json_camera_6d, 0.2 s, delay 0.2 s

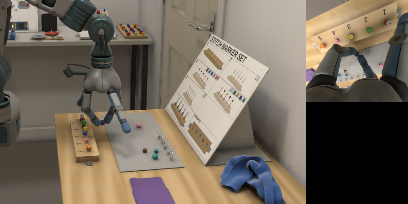R -145 50 1351, -3 94 35, 78 -19 59, 13, tips 0 -16 157, 121 0 141, 0 16 157, -121 0 141. Base. Camera 580, 4 -94 -34
{"arm": {"position": [-0.145, 0.050, 1.351], "rotation": [-0.620, -0.287, 0.730, 0.784, -0.194, 0.590], "gripper": 0.013, "thumb": [0.000, -0.016, 0.157], "index": [0.121, 0.000, 0.141], "middle": [0.000, 0.016, 0.157], "ring": [-0.121, 0.000, 0.141]}, "base": [0.000, 0.000, 0.000]}

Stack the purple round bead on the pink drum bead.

{"arm": {"position": [-0.178, 0.058, 1.298], "rotation": [-0.620, -0.289, 0.730, 0.784, -0.189, 0.591], "gripper": 0.009, "thumb": [0.000, -0.015, 0.157], "index": [0.121, 0.000, 0.141], "middle": [0.000, 0.014, 0.157], "ring": [-0.121, 0.000, 0.141]}, "base": [0.000, 0.000, 0.000]}
